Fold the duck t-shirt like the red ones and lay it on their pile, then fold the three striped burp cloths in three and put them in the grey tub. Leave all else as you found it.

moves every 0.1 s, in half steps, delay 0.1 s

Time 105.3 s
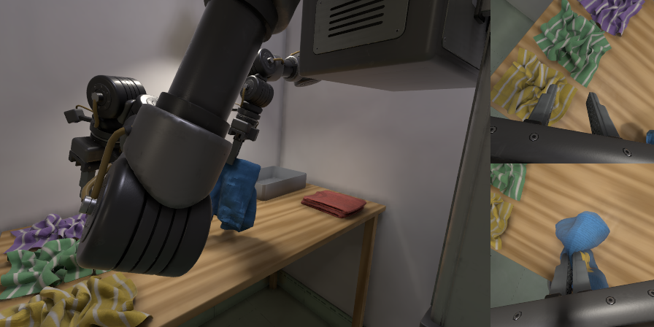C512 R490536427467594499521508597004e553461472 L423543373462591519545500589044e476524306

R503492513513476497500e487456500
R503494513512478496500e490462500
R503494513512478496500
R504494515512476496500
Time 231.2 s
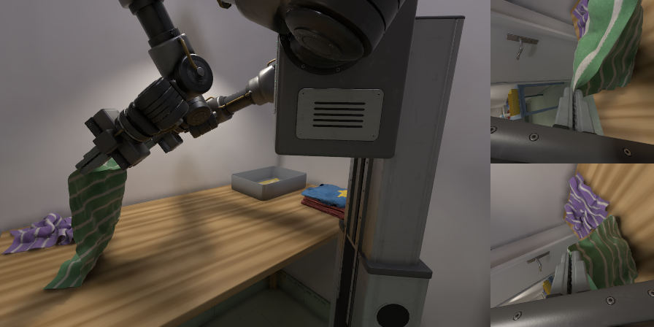C512 R422528420420559508559581495002e461504491 L418528370420559508559581495003e447432359

hold
R500500500500500502500 L500500500
hold
hold
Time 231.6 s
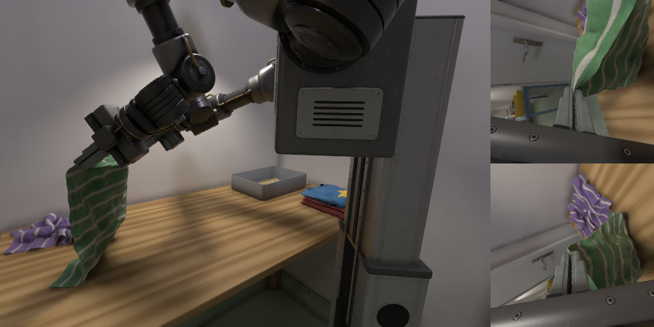C512 R423526420418557508557582494002e460501491 L417526370419557508557582494003e450431363

hold
hold
R500498500 L500498500
R500490500e502498500 L500490500e500492502
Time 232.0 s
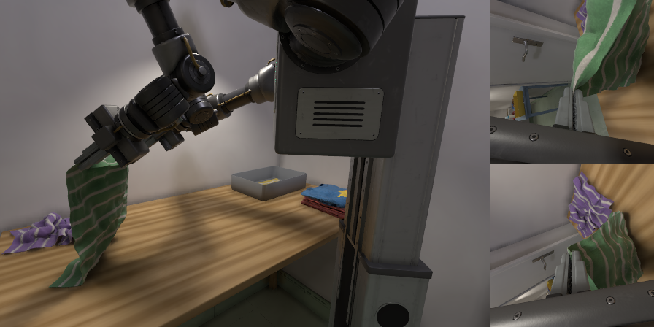C512 R423526420418557508557582494002e460501491 L417526370419557508557582494003e450431363

R500476500e502484500 L500478500e500480502
R500462500e500466500 L502464500e500466502
R502452500e498458498 L502452500e502452498
R502448500e498456498 L500446500e501448494
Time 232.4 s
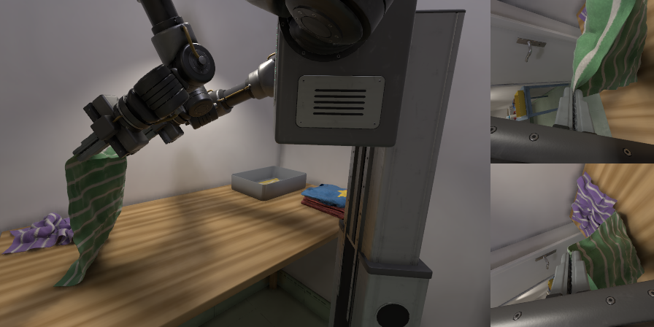C512 R422520421418557508557582495002e460497491 L417520370419557508557582494003e450426363

R500452500e498458498 L500452498e502452496
R500460500e500460498 L500460498e500460500
R500462500e500462500 L500462500e500464502
R500462500e500460500 L500462502e500464502
